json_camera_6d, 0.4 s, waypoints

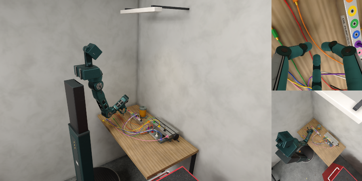R -148 266 2004, 14 81 56, 93 8 -35, 24, tips 0 -20 153, 18 10 152, -18 10 153. Base. Camera 1940, 2 -93 -37
{"arm": {"position": [-0.148, 0.266, 2.004], "rotation": [0.336, -0.575, 0.746, 0.931, 0.085, -0.354], "gripper": 0.024, "thumb": [0.000, -0.020, 0.153], "index": [0.018, 0.010, 0.152], "middle": [-0.018, 0.010, 0.153]}, "base": [0.000, 0.000, 0.000]}

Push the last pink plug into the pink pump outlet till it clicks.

{"arm": {"position": [-0.217, 0.276, 1.978], "rotation": [0.536, -0.472, 0.700, 0.803, 0.542, -0.250], "gripper": 0.024, "thumb": [0.000, -0.020, 0.153], "index": [0.018, 0.010, 0.153], "middle": [-0.018, 0.010, 0.153]}, "base": [0.000, 0.000, 0.000]}
